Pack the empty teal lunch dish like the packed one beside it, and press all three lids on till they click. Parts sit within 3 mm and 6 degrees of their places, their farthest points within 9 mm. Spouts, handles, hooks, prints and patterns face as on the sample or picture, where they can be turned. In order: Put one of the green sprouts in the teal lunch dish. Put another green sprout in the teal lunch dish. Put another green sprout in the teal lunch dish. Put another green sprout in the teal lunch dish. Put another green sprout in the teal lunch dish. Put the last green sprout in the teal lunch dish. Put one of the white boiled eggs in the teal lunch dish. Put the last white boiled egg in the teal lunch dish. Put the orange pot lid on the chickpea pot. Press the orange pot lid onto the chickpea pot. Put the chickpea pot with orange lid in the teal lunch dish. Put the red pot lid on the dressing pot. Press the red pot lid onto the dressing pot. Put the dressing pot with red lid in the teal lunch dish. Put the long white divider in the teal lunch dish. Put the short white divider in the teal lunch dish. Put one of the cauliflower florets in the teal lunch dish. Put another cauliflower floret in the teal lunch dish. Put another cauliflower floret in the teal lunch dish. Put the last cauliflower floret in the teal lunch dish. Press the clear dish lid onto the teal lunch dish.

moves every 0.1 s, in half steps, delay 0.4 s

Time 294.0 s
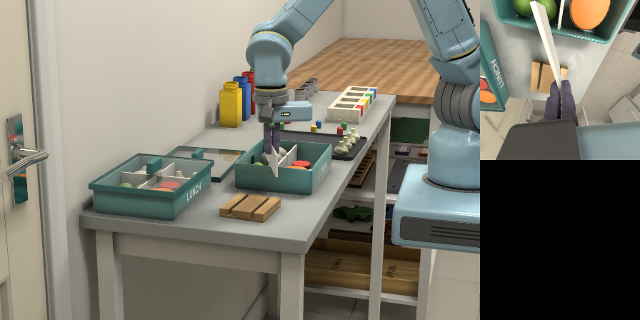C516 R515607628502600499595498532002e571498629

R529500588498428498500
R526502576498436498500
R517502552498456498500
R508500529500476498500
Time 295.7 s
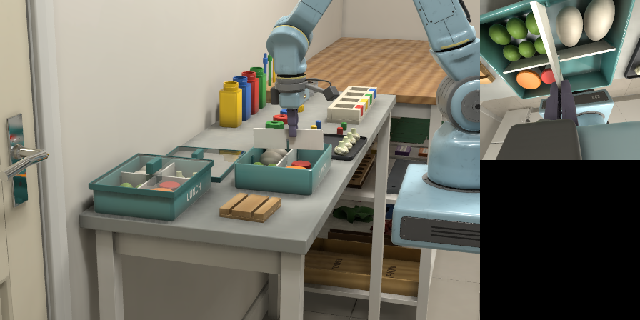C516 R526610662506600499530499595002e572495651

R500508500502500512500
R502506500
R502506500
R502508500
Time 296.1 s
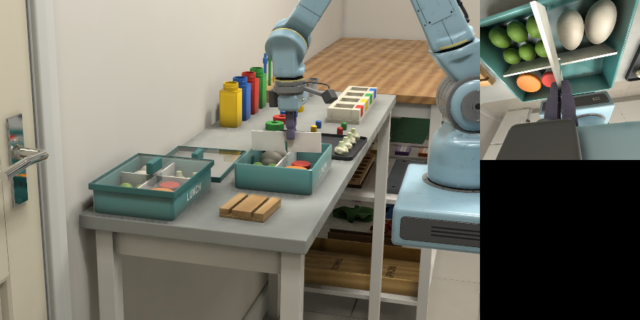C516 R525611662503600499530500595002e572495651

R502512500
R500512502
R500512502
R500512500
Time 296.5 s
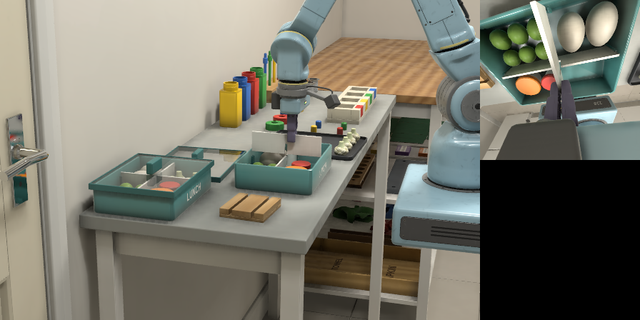C516 R525613662500600500530500595002e572495651

R500512500502500500500
R500512500
R502512500
R500514500
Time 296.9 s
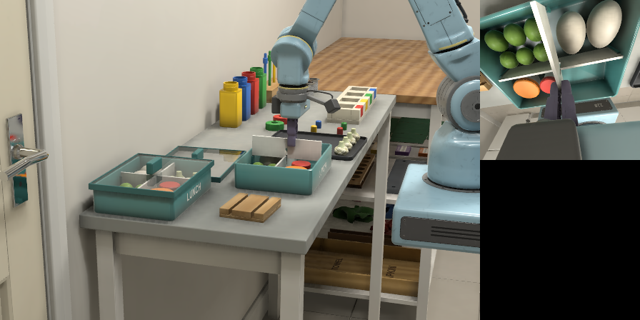C516 R525616662500600500530500595002e569496651

R500514500
R500514500
R500512500
R500512500
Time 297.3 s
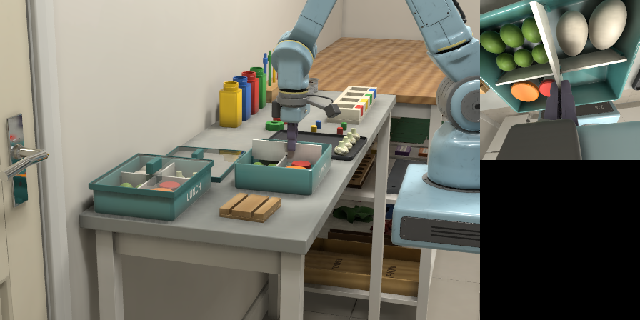C516 R525618662500600501530499596002e568497651

R500514500
R500514500
R500514500
R500514500
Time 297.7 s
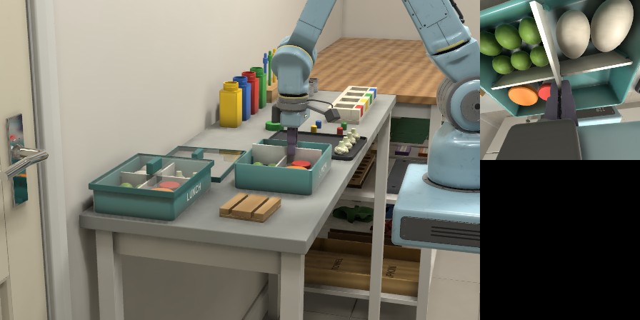C516 R525620662500600501530499596002e565499651

R500514500
R500512500
R500512502
R500514502
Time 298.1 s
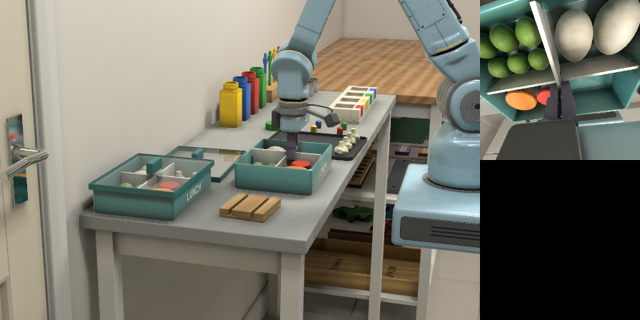C516 R525623662500600501530499596002e563500652

R500516500
hold
hold
R500508500
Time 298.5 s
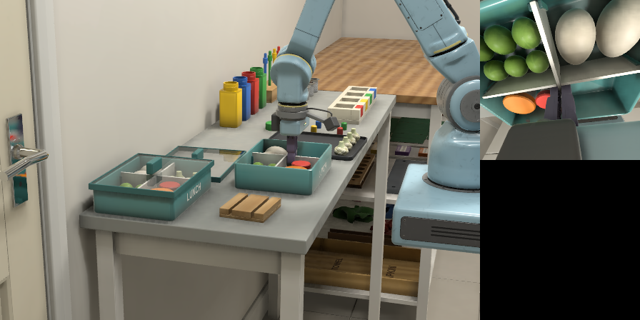C516 R525624662500600501530499596002e562501652

R500502500500500500510
R500500500500500500504
hold
hold
R500498500
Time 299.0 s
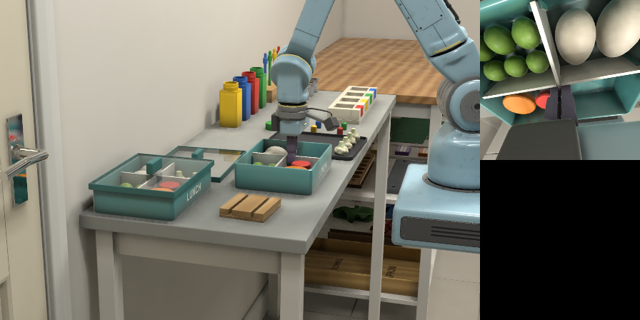C516 R525624662501600501530499596003e562501652

R500486500
R500474500
R508466507
R516464519
R536476546
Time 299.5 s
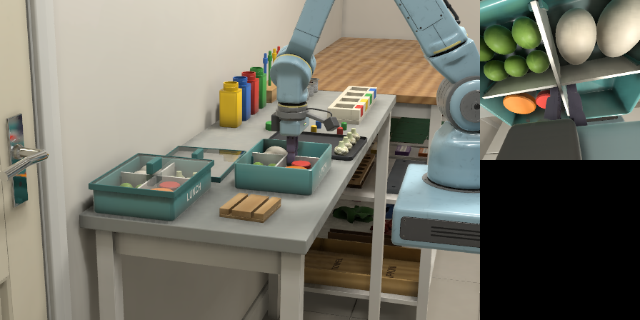C516 R525623662501600501530499596010e563500652

R553492567500500500515
R564500579
R569502586
R569502586
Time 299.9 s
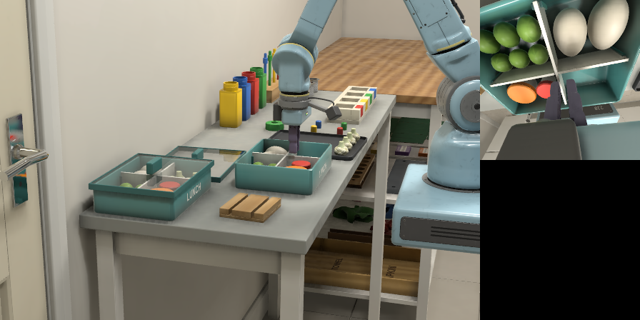C516 R528617665500600501530499596010e570496654

R569504586
R566506578500500500500
R557510568
R536510546
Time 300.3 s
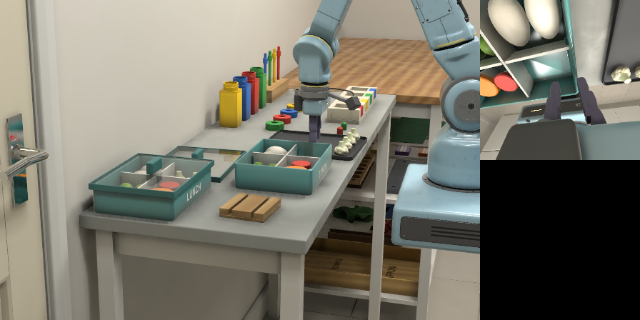C516 R542617683500600500530500596025e577494664

R519508525
hold
R500502502
hold
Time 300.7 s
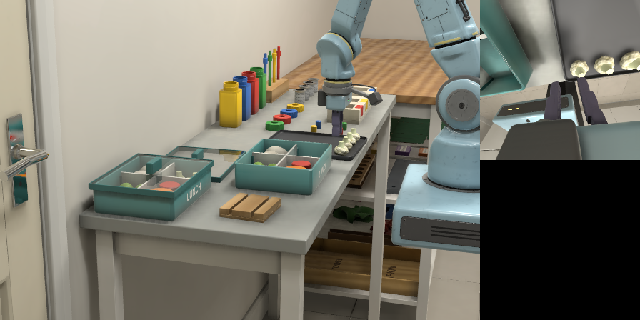C516 R556618698500600500530500596025e582494673

hold
R498510502
R499520504498502500500
R499528504
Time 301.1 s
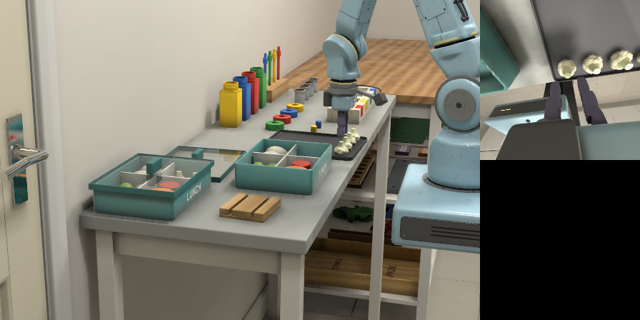C516 R557619700500600500530500596025e581495674

R500530502
R500522502
R501508506
hold
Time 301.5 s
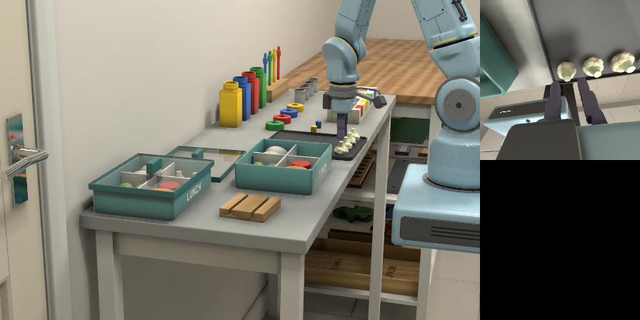C516 R557623701500600499530500595025e579497678

hold
R500500500502500502490
hold
R500500500500500500500
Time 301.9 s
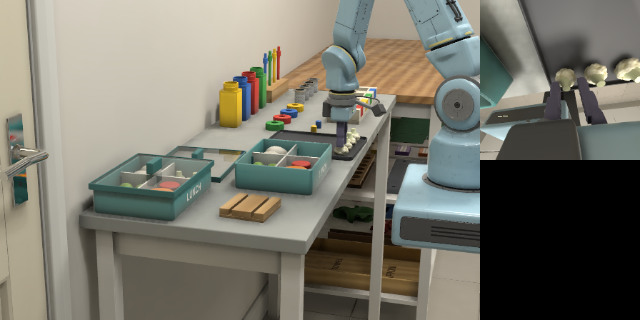C516 R557625702500600499530500595025e577498680

hold
hold
hold
hold
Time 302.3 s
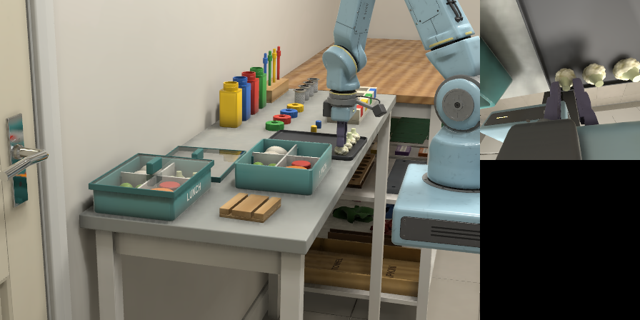C516 R557625702500600500530500595016e577498680

hold
R500488500
R500474498
R497448496
R490432490
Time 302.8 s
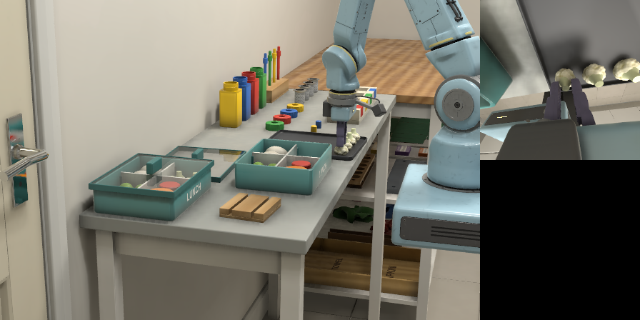C516 R557625702500600500530500595016e577498680

R471440471
R452462449
R434484430
R426494422
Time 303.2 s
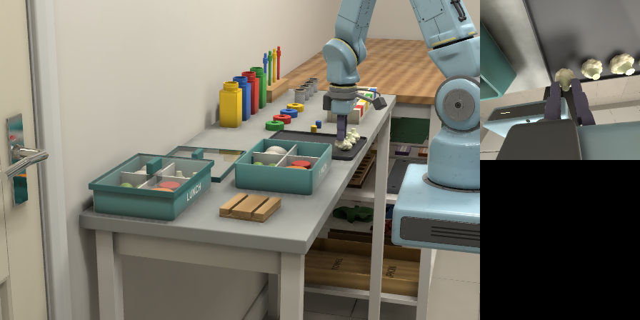C516 R556615701500600500530500595016e584493672

R426500422
R435502432
R458502454
R476500474
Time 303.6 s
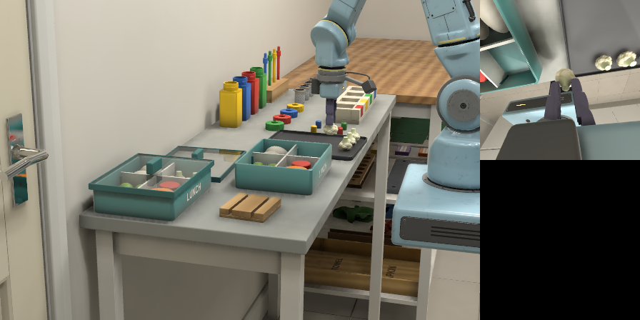C516 R545610689500600500530500595016e583492663

R492500491
R498500498
hold
hold
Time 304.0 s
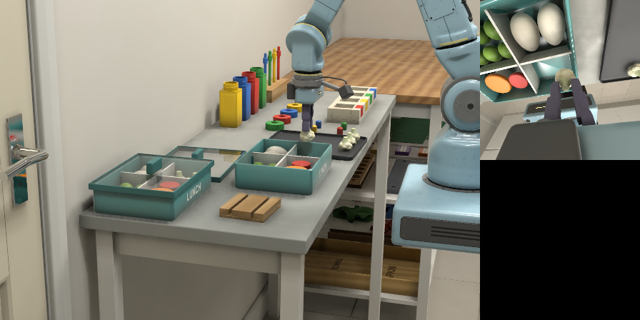C516 R533610677500600500530500595016e578493659

R500506502
R500516502500498498500
R500532502
R500544502
R498550500
